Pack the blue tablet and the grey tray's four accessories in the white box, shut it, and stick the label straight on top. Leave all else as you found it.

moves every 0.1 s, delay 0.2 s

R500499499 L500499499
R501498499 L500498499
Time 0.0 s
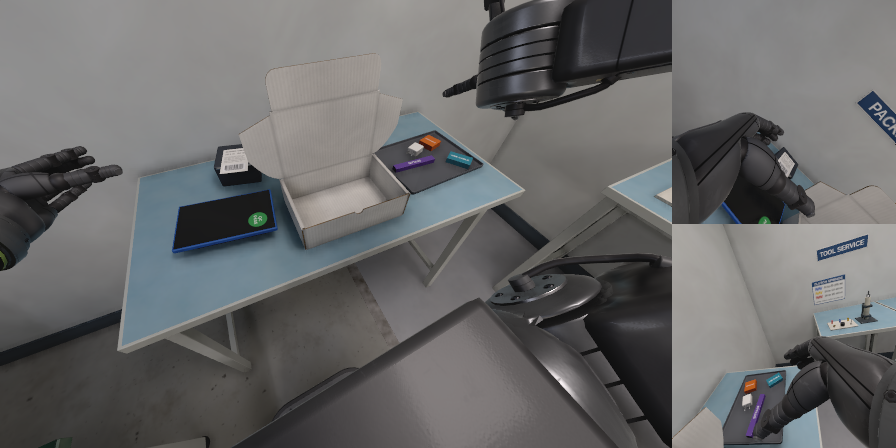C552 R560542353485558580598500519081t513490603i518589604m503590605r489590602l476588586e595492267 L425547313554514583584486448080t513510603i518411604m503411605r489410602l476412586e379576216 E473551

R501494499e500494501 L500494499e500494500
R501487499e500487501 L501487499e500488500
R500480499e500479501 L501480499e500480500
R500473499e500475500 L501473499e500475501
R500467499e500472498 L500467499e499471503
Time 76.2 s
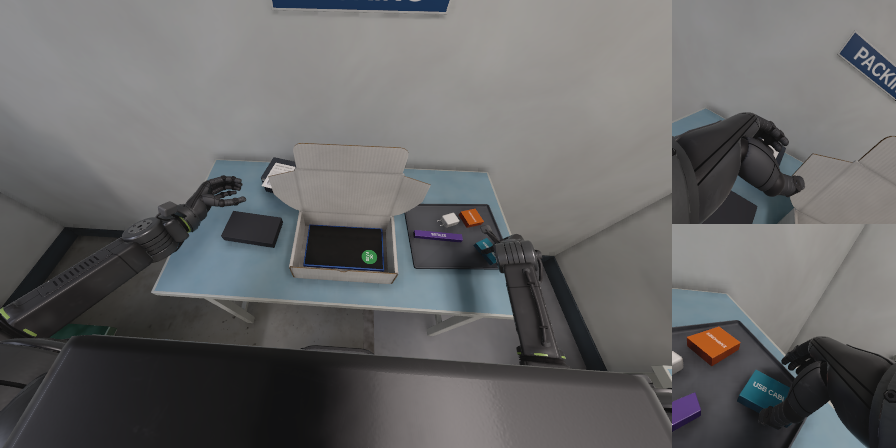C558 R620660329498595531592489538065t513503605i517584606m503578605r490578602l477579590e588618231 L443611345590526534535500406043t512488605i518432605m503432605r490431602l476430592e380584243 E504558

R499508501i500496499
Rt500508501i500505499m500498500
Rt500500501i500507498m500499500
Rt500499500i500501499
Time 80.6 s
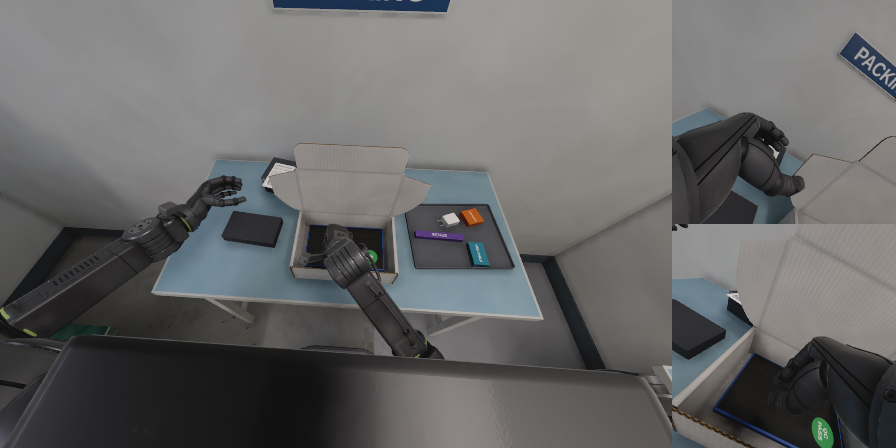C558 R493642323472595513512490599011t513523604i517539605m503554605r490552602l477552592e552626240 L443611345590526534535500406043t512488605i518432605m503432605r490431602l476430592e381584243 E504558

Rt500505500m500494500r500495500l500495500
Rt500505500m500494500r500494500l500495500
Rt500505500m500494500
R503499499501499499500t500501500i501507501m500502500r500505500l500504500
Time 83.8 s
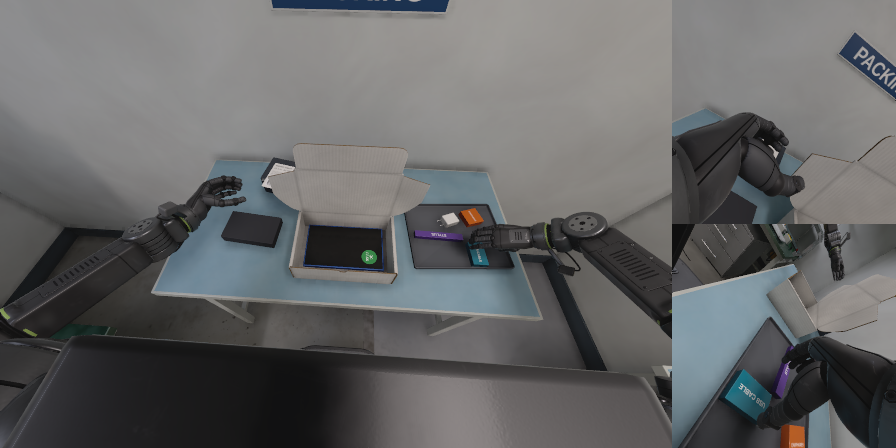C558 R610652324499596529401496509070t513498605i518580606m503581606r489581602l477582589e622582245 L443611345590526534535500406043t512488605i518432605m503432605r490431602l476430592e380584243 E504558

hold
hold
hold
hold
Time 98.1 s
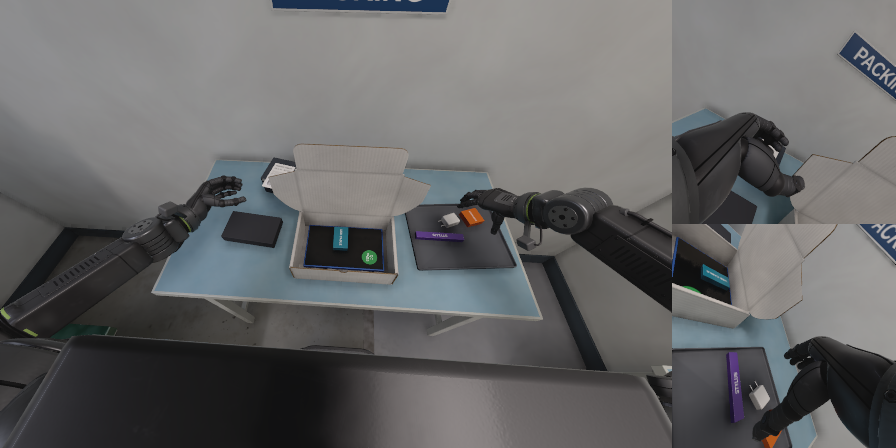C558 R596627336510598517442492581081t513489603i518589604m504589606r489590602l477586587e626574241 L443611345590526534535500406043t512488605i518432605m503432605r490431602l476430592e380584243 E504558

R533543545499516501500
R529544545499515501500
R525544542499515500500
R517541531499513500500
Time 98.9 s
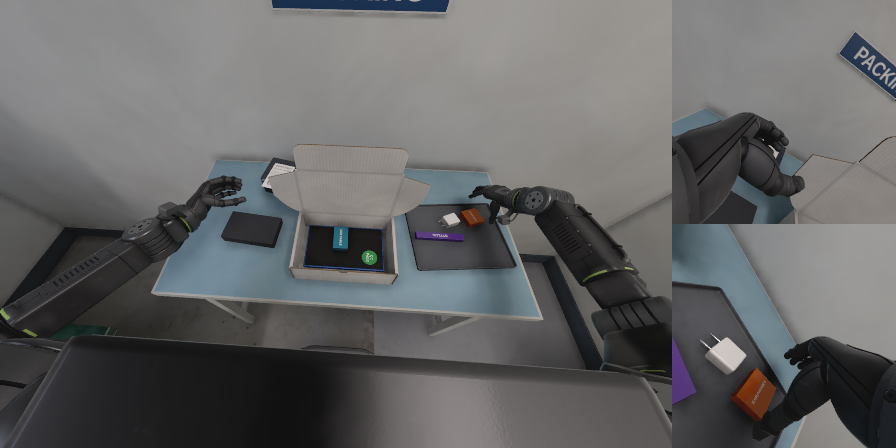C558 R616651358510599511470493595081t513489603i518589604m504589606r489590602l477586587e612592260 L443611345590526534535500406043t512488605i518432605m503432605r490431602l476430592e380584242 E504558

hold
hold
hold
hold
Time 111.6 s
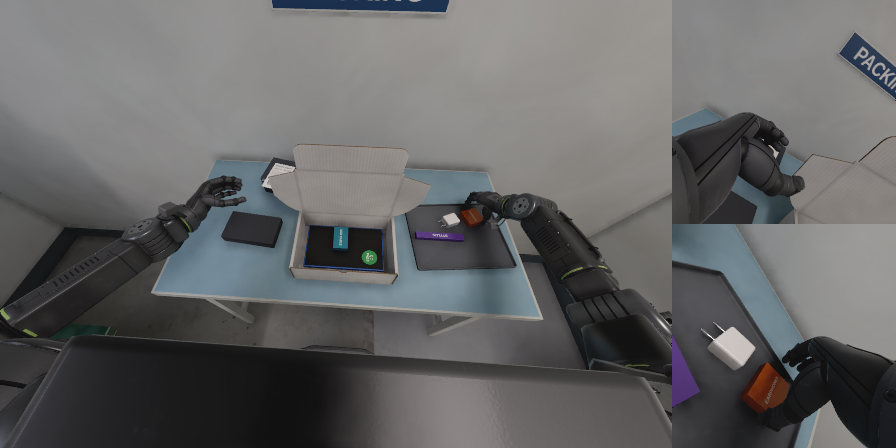C558 R616660360511599510472493596067t513501604i518578605m504582605r489583602l477581589e607596264 L443611345590526534535500406043t512488605i518432605m503432605r490431602l476430592e380584243 E504558

R500511500t500507500i500495500m500495500r500495500l500489503
R500507499t500506500i500495500m500495500r500495500
R500503499t500500501i500499500m500495500r500495500l500493501
Rm500495500r500495500l500496500
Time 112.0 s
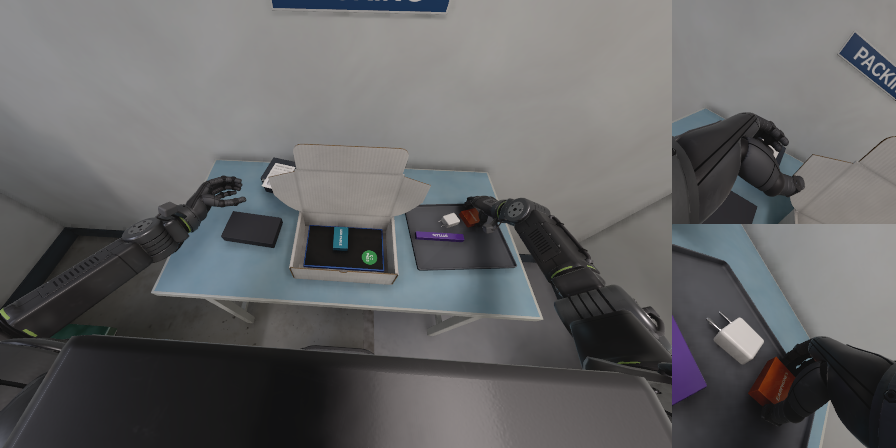C558 R616665360511599510472493596055t513507604i518573605m504577605r489578602l477576591e605597266 L443611345590526534535500406043t512488605i518432605m503432605r490431602l476430592e380584243 E504558

Rm500495500r500495500l500496500
Rt500504500i500498500m499500500r500495500l500501500
Rt501514499i500493500m500499500r500499500
Rt501522497i499490500m500497500r500498500
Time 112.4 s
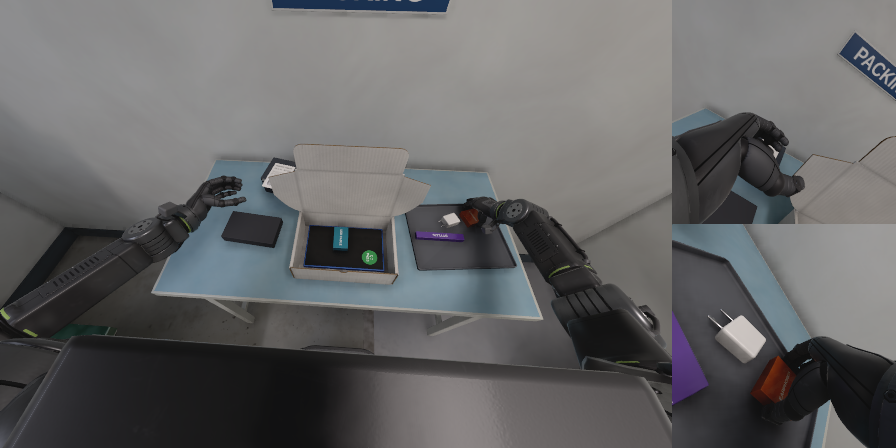C558 R616665360511599510472493596054t512506605i518573605m504572605r489572602l477567592e604598266 L443611345590526534535500406043t512488605i518432605m503432605r490431602l476430592e380584243 E504558

Rt501523496i499489499m500495499
Ri499487499m500494499l500498500
Rt501521496i500486499m500493499
Rr501497500
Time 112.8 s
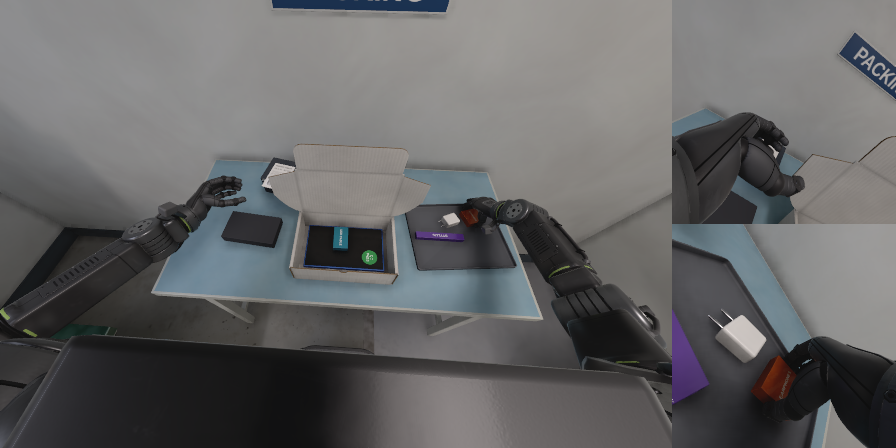C558 R616665360511599510472493596049t513510605i517572605m503572605r489572602l477570592e604598266 L443611345590526534535500406043t512488605i518432605m503432605r490431602l476430592e380584243 E504558

Rt500521496
R500497499
R500488499
R498475497500498500500
R491463487501494500500
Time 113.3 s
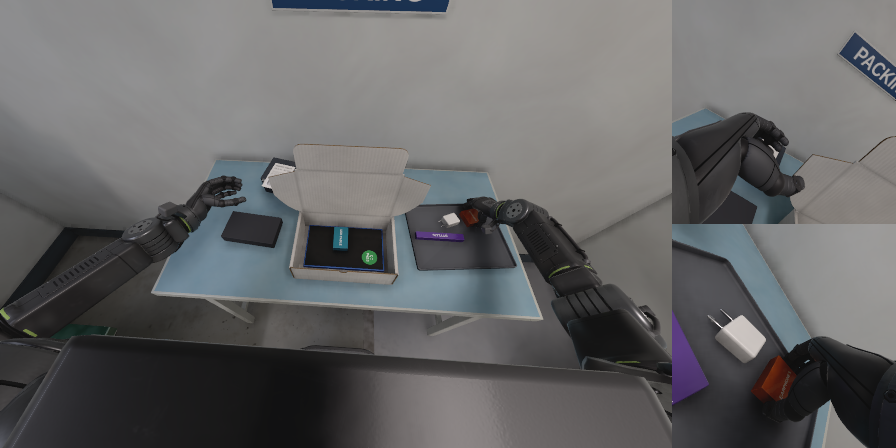C558 R616665360511599510472493596049t513510604i518571605m503572605r490572602l477568592e605597266 L443611345590526534535500406043t512488605i518432605m503432605r490431602l476430592e380584242 E504558

R482455476501489500500
R473453464500485500500
R465455457500482500500
R458460454499480501500
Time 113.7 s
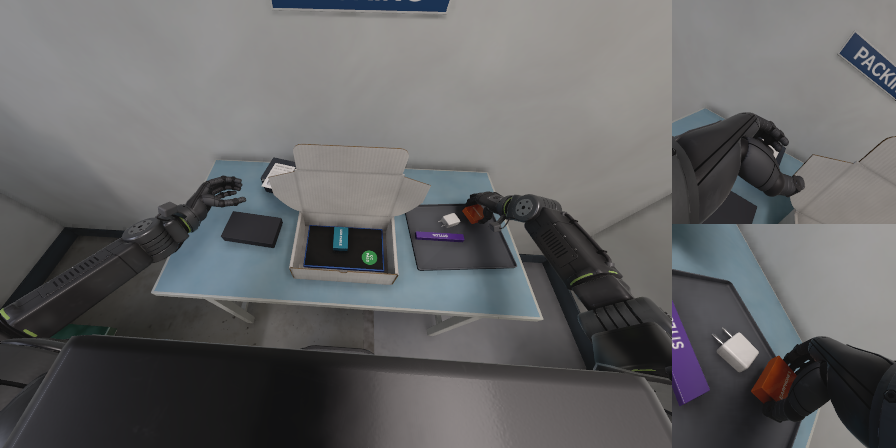C558 R612652355511599512464492593049t513510604i518571605m503572605r490572602l477568592e613593256 L443611344590526534535500406043t512488605i518432605m503432605r490431602l476430592e380584242 E504558

R452465455499479501500
R446472458499479501500
R440479461499479501500e513481484
R436486464499479501500
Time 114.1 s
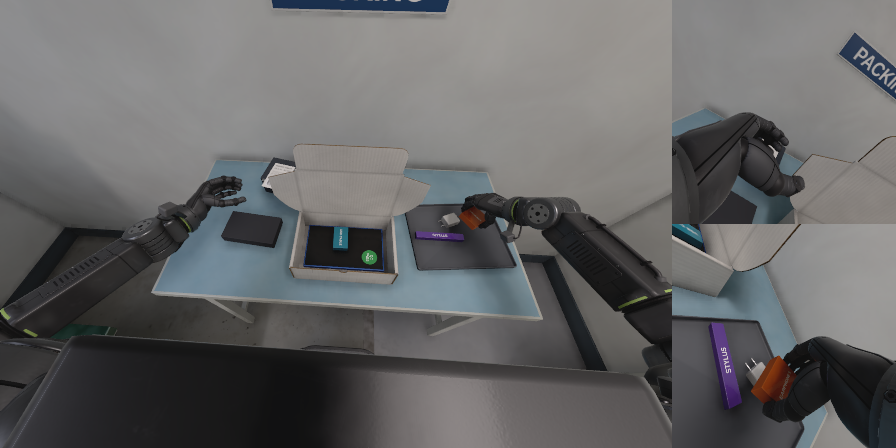C558 R600642343509599514447493585049t513510604i518571605m503572605r490572602l477568592e619587248 L443611345590526534535500406043t512488605i518432605m503432605r490431602l476430592e380584243 E504558

R433492467499480501500
R431496470500480501500
R430498472500480501500
R430499472500480501500
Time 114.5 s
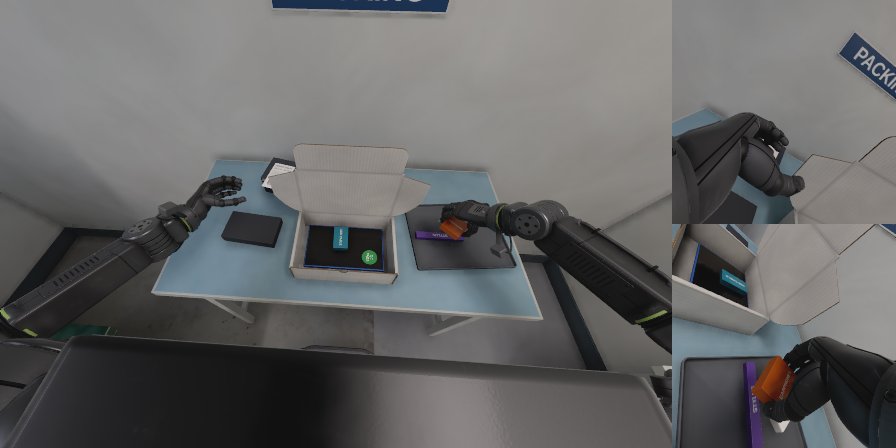C558 R577637332505599515428493569049t513510604i518571605m503572605r490572602l477568592e622583243 L443611345590526534535500406043t512488605i518432605m503432605r490431602l476430592e380584243 E504558

R431499473500480501500
R431499473500481501500
R431499473500481500500
R431499473500481500500
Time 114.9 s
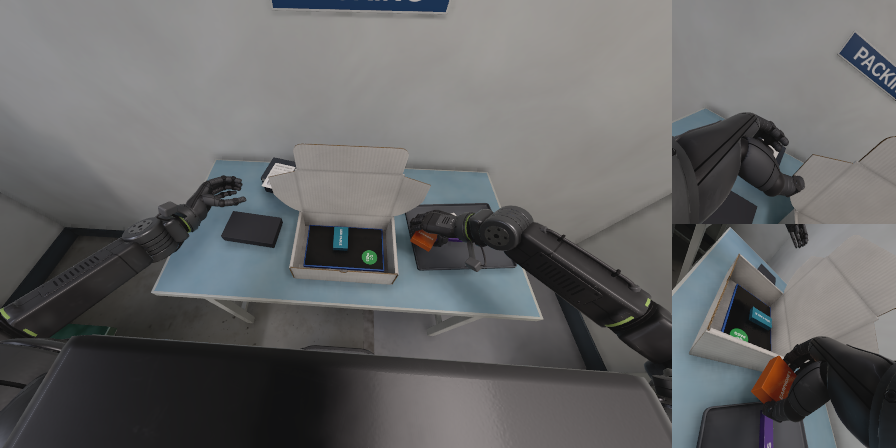C558 R555637324501599516415493552049t513510604i518571605m503572605r490572602l477568592e618589246 L443611345590526534535500406043t512488605i518432605m503432605r490431602l476430592e380584243 E504558

R431499474500481500500
R431500478500480501500
R431502484500480501500t499521496m501494499r500497500
R433506498500480501500
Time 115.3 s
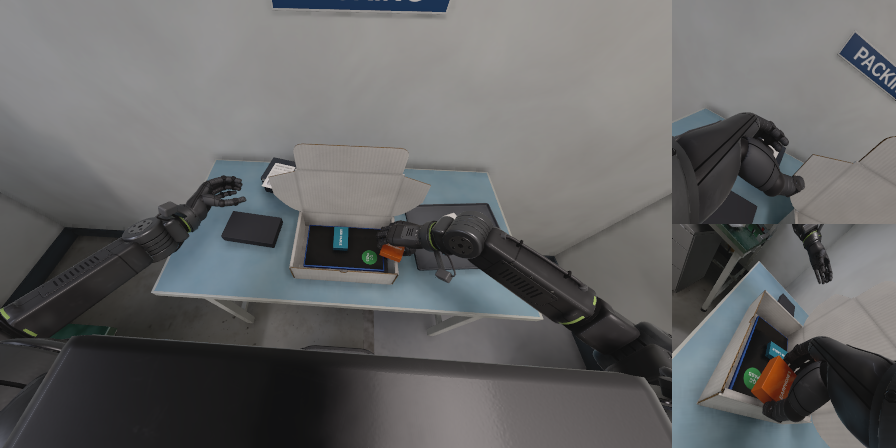C558 R536637317499599516407493536049t513510604i518571605m503572605r490572602l477568592e613596250 L443611345590526534535500406043t512488605i518432605m503432605r490431602l476430592e380584243 E504558

R437510510500481500500
R448511516500484500500
R460510516500488500500
R476506510500492501500
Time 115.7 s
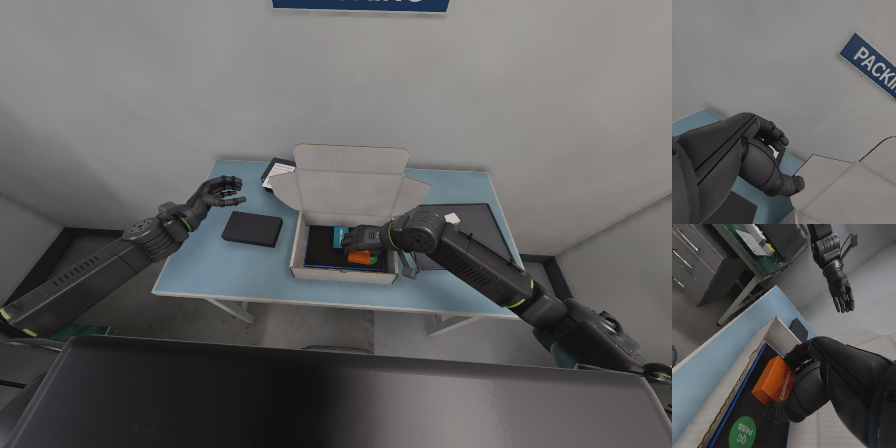C558 R515640317495599515401493516049t511510604i518571605m504572605r490572602l477568592e600605261 L443611345590526534535500406043t512488605i518432605m503432605r490431602l476430592e380584243 E504558

R488502505
R496500501
Rt502522497i500488499
hold
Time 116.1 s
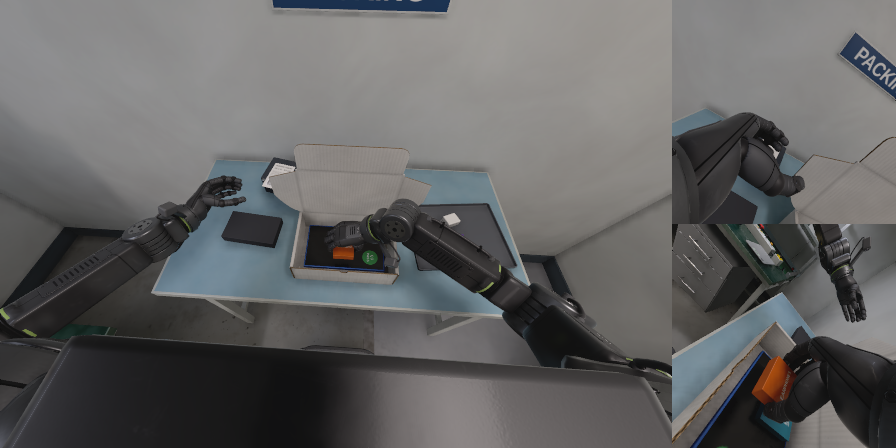C558 R507642320494599514400493507049t511510604i518571605m504572605r490572602l477568592e591607269 L443611345590526534535500406043t512488605i518432605m503432605r490431602l476430592e380584243 E504558

hold
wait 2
R502500499
hold
hold
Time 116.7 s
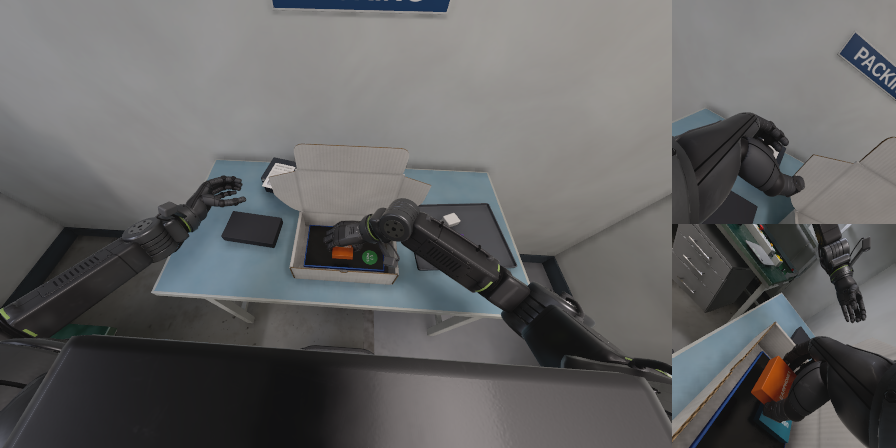C558 R507642320493599514400493506049t512510605i518571605m504572605r490572602l477568592e590607269 L443611345590526534535500406043t512488605i518432605m503432605r490431602l476430592e380584243 E504558

hold
R504509499
R507519499
R508532499
R508540499500499500500
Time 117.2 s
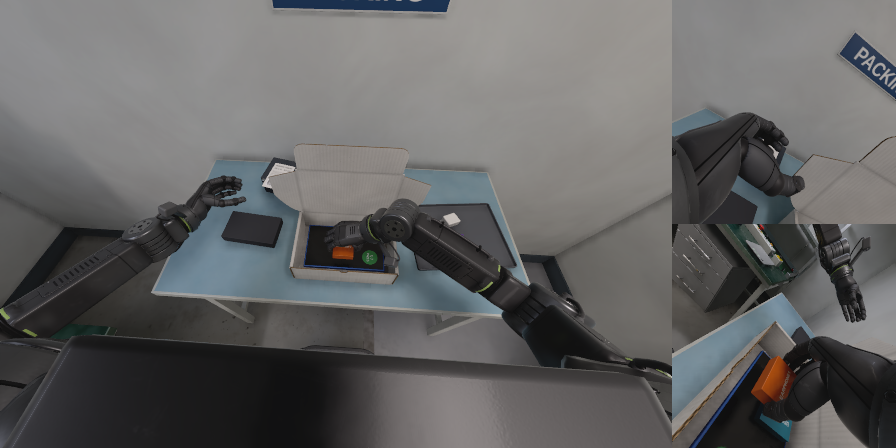C558 R507643320493599514400492506049t512510605i518571605m504572605r490572602l477568592e591608268 L443611345590526534535500406043t512488605i518432605m503432605r490431602l476430592e380584243 E504558

R506541499
R503537499
R502530499
R501523499
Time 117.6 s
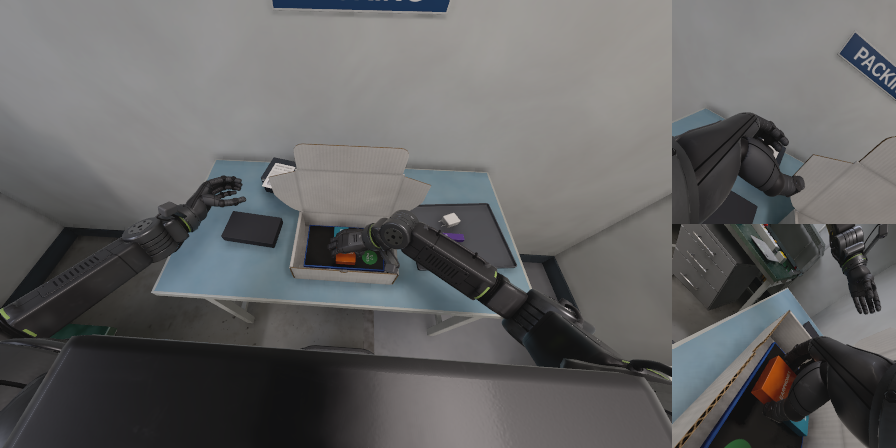C558 R509655320493599514400492506049t512510605i518571605m504572605r490572602l477568592e590610266 L443611345590526534535500406043t512488605i518432605m503432605r490431602l476430592e380584243 E504558

hold
R501507499
hold
Rt502522496i499488499
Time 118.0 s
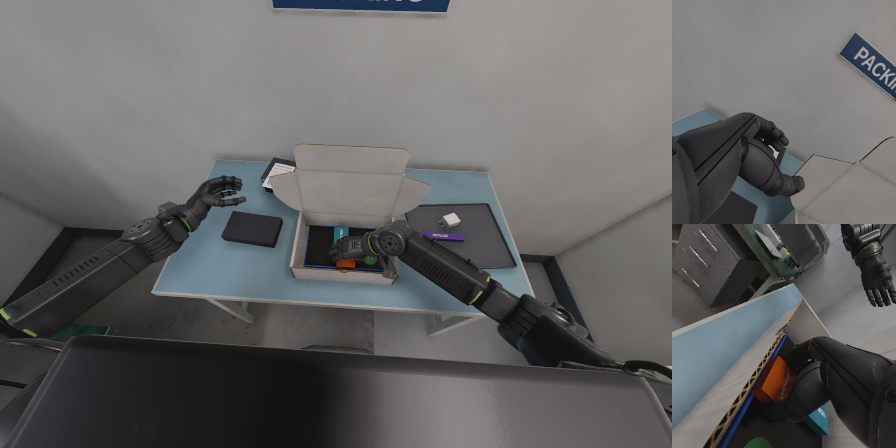C558 R509663320493599514400492506049t512510605i518571605m504572605r490572602l477568592e588611265 L443611345590526534535500406043t512488605i518432605m503432605r490431602l476430592e380584243 E504558

hold
hold
R501497499t501511499i500494500m500497500r500498500
R501493499t499500500i501500500m500499500r500500501
R501484499500501500500t499499500i500501500m500501500r500501500l500501500
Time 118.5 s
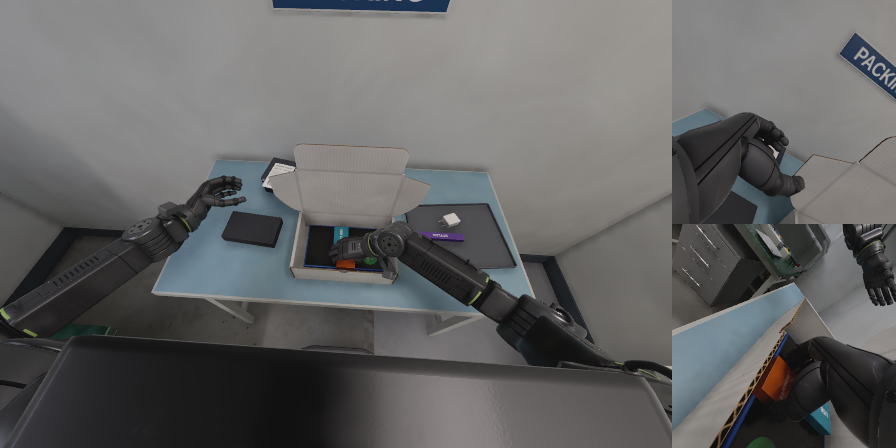C558 R509663321493599514400493506049t512510605i518571605m504572605r490572602l477568592e588611265 L443611345590526534535500406043t512488605i518432605m503432605r490431602l476430592e380584243 E504558

R501473499501502500500t499499500i500502500m500502500r500502500l500502500
R505460499501505500500t500499500i500502500m500503500r500503499l500503500
R512450499501508500500t500498500i500503500m500503500r500503500
R528454500502512500500t500491500i500507500m500508500r500508500l500509498
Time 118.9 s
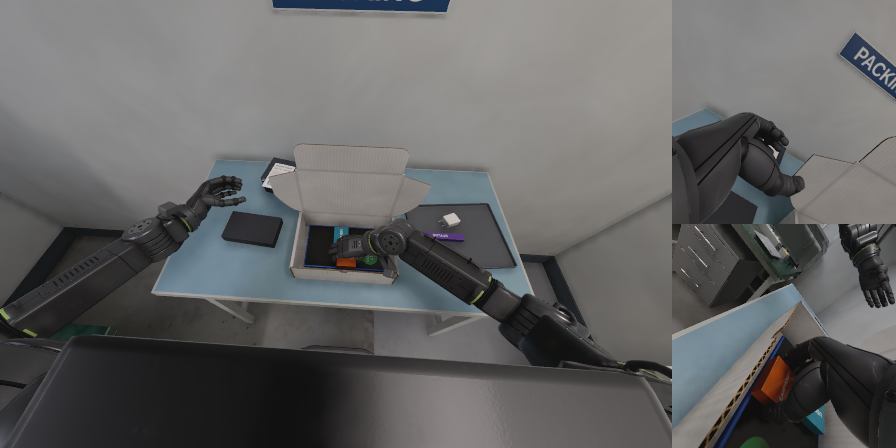C558 R510657320494599515400493507054t512507605i518573605m504574605r490574603l476569592e590610265 L443611345590526534535500406043t512488605i518432605m503432605r490431602l476430592e380584243 E504558

R544463501502515499500t500490500i500508500m500508500r500509500l500511497
R558475501502518499500m499505500r500505500
R565483501502520499500t501497500i499502500l500505498
R568487502503520499500
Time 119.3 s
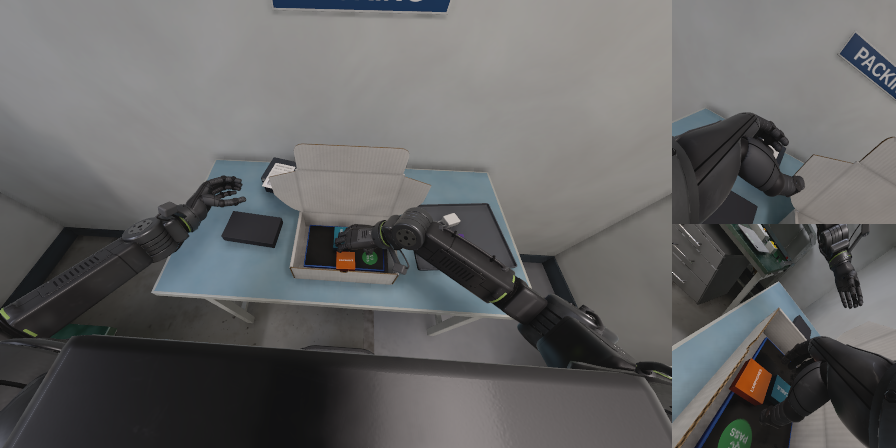C558 R516645321496598517402493517068t512500605i518580606m504581605r489581603l476577591e597606263 L443611345590525534535500406043t512488605i518432605m503432605r490431602l476430592e380584243 E504558

R569489502503520499500e537474464
R568491505503521499500e533473466
R568494508503521498500
R566497514503522498500
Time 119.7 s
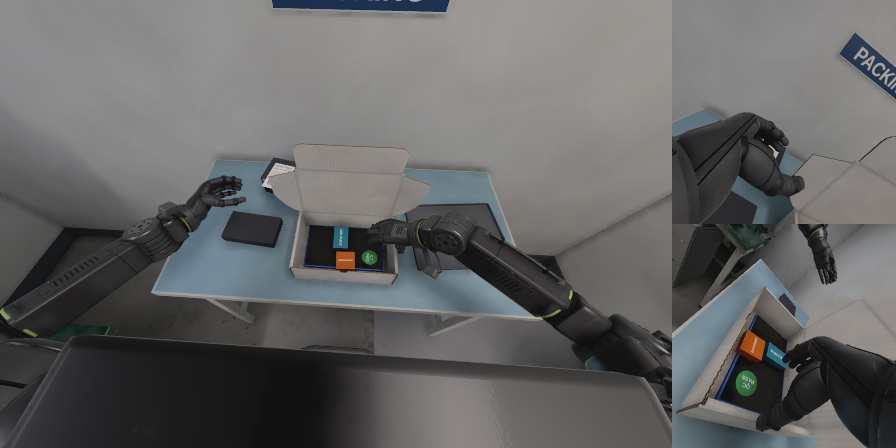C558 R540640322501598520409493540073t513497605i517582606m503582605r489582603l476582589e612597249 L443611345590526534535500406043t512488605i518432605m503432605r490431602l476430592e380584243 E504558

R564500520503522498500
R562504527504522498500
R559508533504522498500
R555512538504521498500
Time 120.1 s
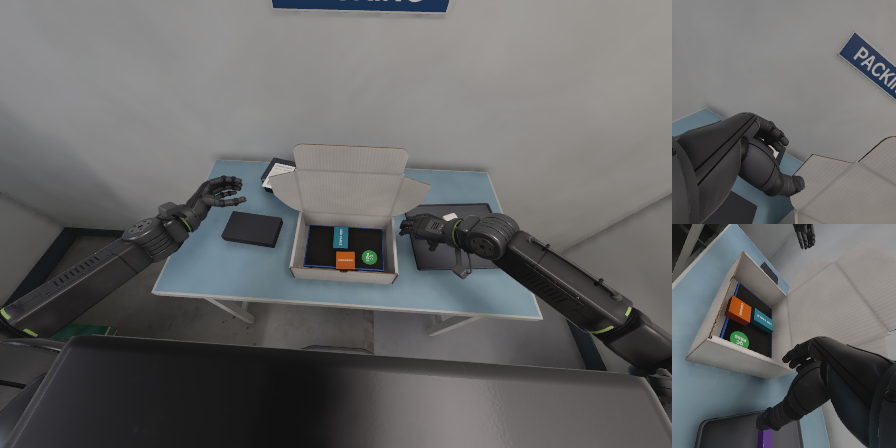C558 R558639326507597522419492558073t513497605i517582606m503582605r489582603l476582589e618591244 L443611345590526534535500406043t512488605i518432605m503432605r490431602l476430592e380584243 E504558

R551514542503521499500
R549516545503521499500
R547517545503521498500
R545518545503521498500
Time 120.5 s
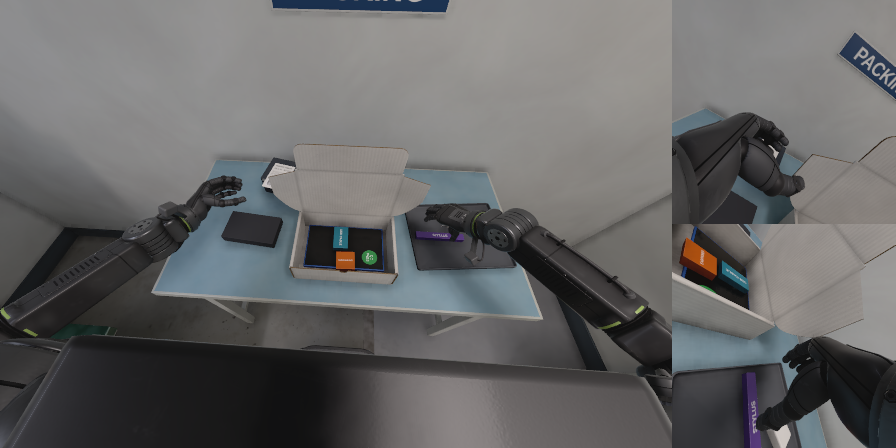C558 R578643339514596523437491577073t513497605i517582606m503582605r489582603l476582589e617592245 L443611345590526534535500406043t512488605i518432605m503432605r490431602l476430592e380584243 E504558

R541519541503520498500
R530522530503517499500
R517523517502513499500
R507518507502508499500
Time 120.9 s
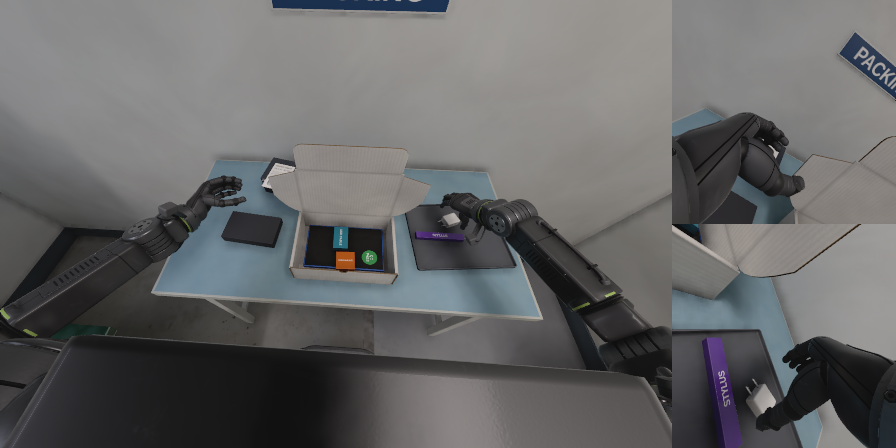C558 R591648351519596522453490588073t513497605i517582606m503582605r489582603l476582589e612596250 L443611345590526534535500406043t512488605i518432605m503432605r490431602l476430592e380584243 E504558

R501511502
hold
hold
hold
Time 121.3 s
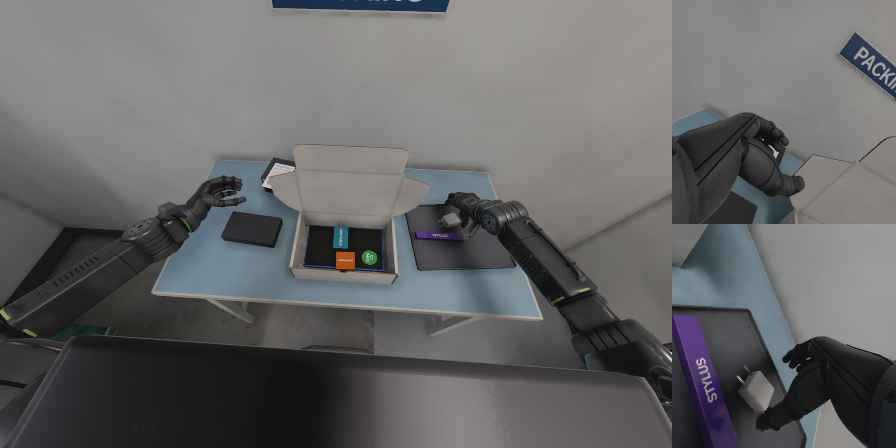C558 R596654355523595521464488592073t513497605i517582606m503582605r489582603l476582589e608601253 L443611345590526534535500406043t512488605i518432605m503432605r490431602l476430592e380584243 E504558

hold
hold
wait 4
R500507500t500504500i500496500m500495500r500496500
R500515501
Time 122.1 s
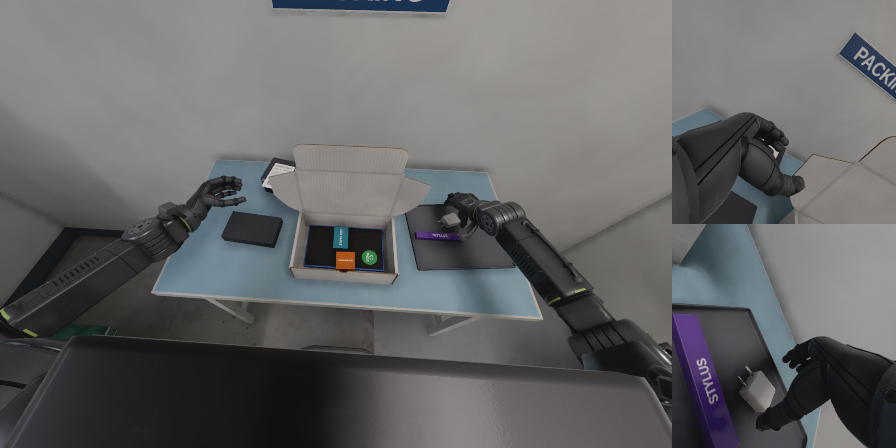C558 R596654356523595521464488592073t513497605i517582606m503582605r489582603l476582589e607601253 L443611345590526534535500406043t512488605i518432605m503432605r490431602l476430592e380584243 E504558

R501520501i500496500m500495500r500496500
R501520501t500503500i500496500m500495500r500496500
R502518501t500503500i500496500m500495500r500496500
R502517501500501500500t500503500i500496500m500495500r500496500l500502499
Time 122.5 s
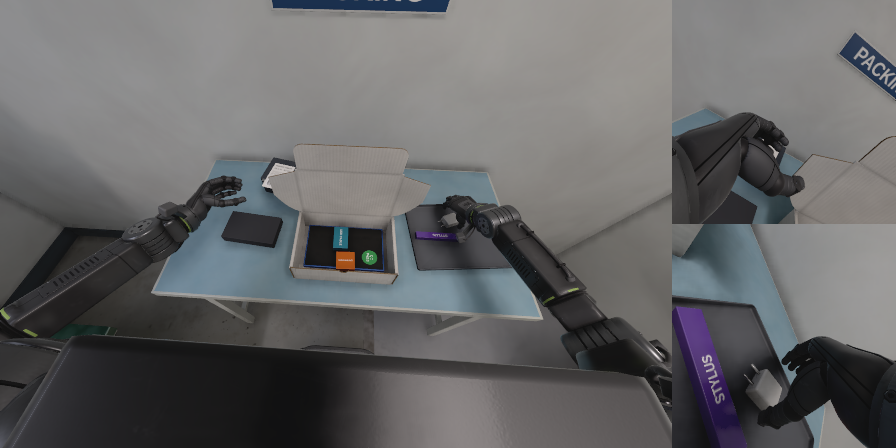C558 R596659356523595521464488592063t513501605i517577606m503576605r490578602l476582589e605603254 L443611345590526534535500406043t512488605i518432605m503432605r490431602l476430592e380584243 E504558

R502514500t500503500i500496500m500495500r500496500l500503498
R501511500t500503500i500496500m500495500r500496500
R501507500t500503500i500496500m500495500r500496500l500504498
Rt500503500i500496500m500495500r500495500
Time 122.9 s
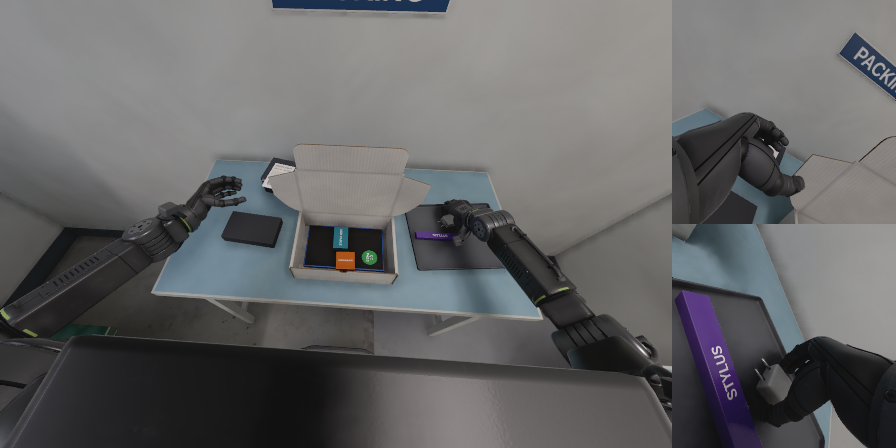C558 R597664357523595521464488593054t513504605i517572606m503570605r490572602l476585587e604604255 L443611345590526534535500406043t512488605i518432605m503432605r490431602l476430592e380584243 E504558

Rt500503500i500496500m500495500r500495500
R500500499t500503500i500496500m500495500r500495500
Rt500504500i500495500m500495500r500495500
Ri500495500m500495500r500495500
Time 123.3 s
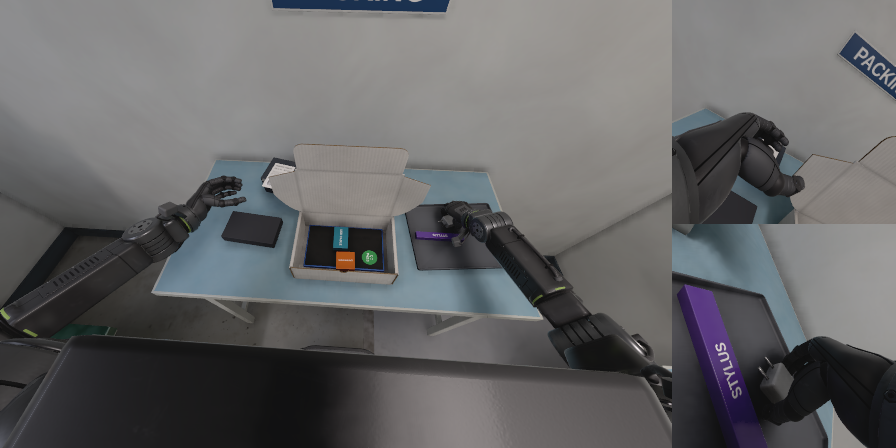C558 R597665357523595521465488593046t513507605i517567606m503564605r490567602l476588586e603604256 L443611345590526534535500406043t512488605i518432605m503432605r490431602l476430592e380584243 E504558

Rt500504500i500494500m500495500r500495500
Rt500504500i500494500m500495500r500494500
Rt500504500i501494500m500495500r500494500
Rt500499500i501494500m500499500r500494500
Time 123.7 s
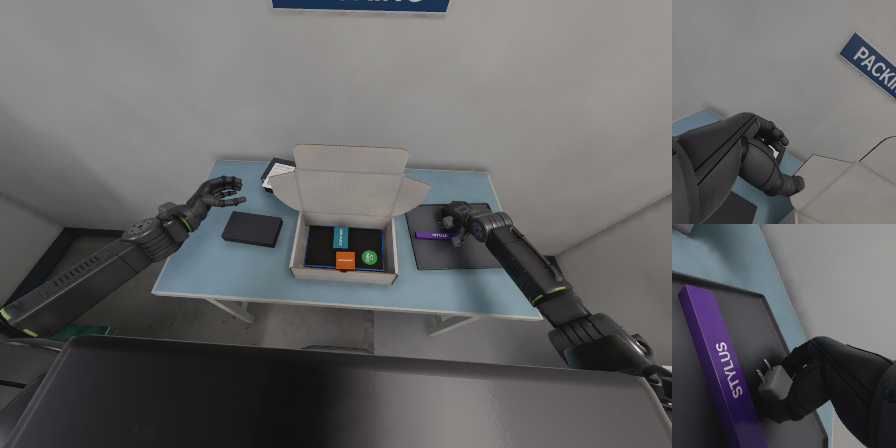C558 R597665357523595521465488593037t512509605i517560606m503558606r490560603l476588586e603604256 L443611345590526534535500406043t512488605i518432605m503432605r490431602l476430592e380584243 E504558

Rr500494500
Rt501508499i500496499m500497499r500498499
Rt501519498i499494498m500495499r500498499
Rt502526496i499491497m500494498r500497499l500499500
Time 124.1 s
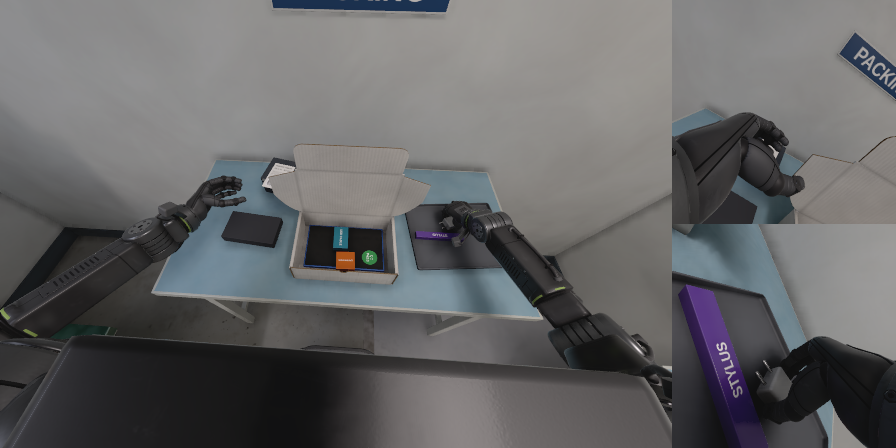C558 R597665357523595521465488593036t512508605i518556606m503557605r490555603l476588586e603604256 L443611345590526534535500406043t512488605i518432605m503432605r490431602l476430592e380584243 E504558

Rt502523496r500498499
Rt501524495i500488496m501492497r500497499
hold
Rl501485506
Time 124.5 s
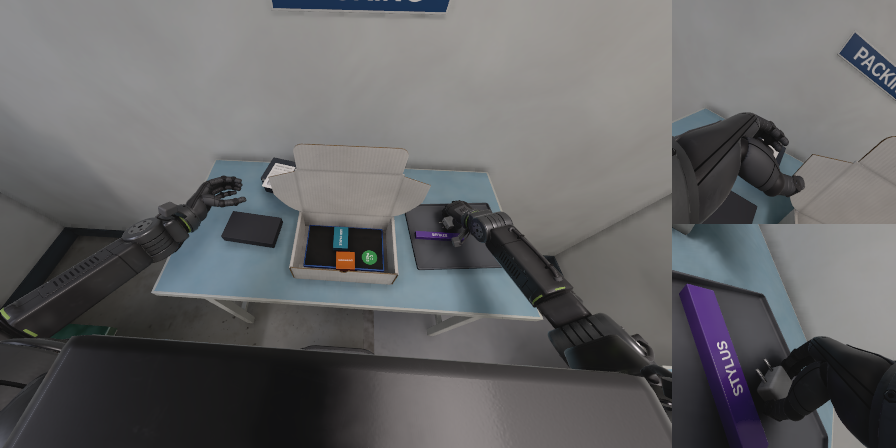C558 R597665357523595521465488593033t513511605i518557605m503556605r489556602l476587586e603604256 L443611345590526534535500406043t512488605i518432605m503432605r490431602l476430592e380584243 E504558

R500498499t500523496
R500488499500499500500
R499476497500497500500
R490464488500493500500
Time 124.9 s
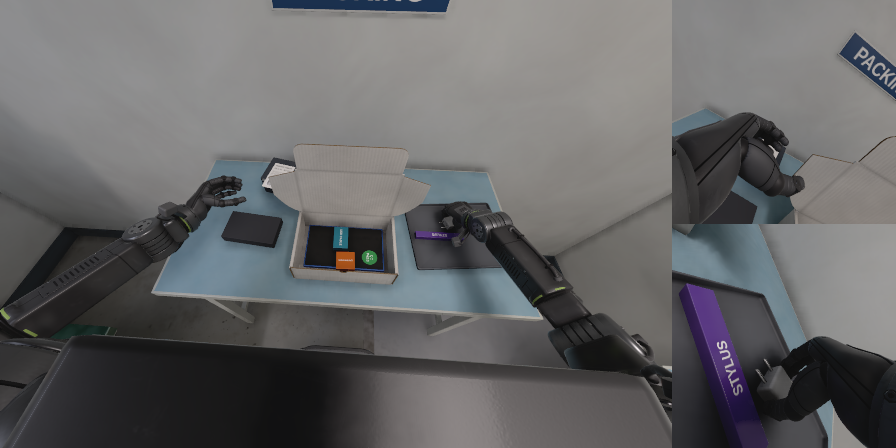C558 R597665357523595521465488593033t513510605i518556605m504556605r489556602l477574591e603604256 L443611345590526534535500406043t512488605i518432605m503432605r490431602l476430592e380584243 E504558

R480457476500489500500
R469455465500485500500
R462456458500482500500
R456459455500480500500
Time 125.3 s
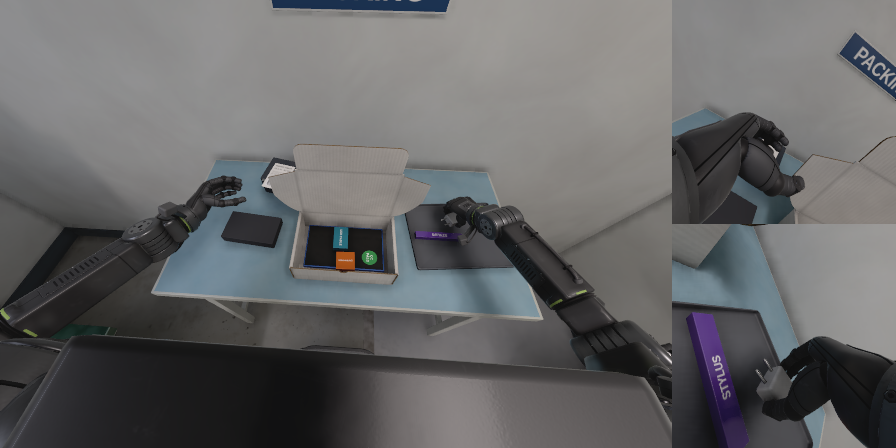C558 R593654353522595523458488590033t513510605i518556605m504556605r489556602l477572592e608601252 L443611345590526534535500406043t512488605i518432605m503432605r490431602l476430592e380584242 E504558

R451463455500479500500
R445469459499478501500
R439476464499477501500
R434483472499477501500
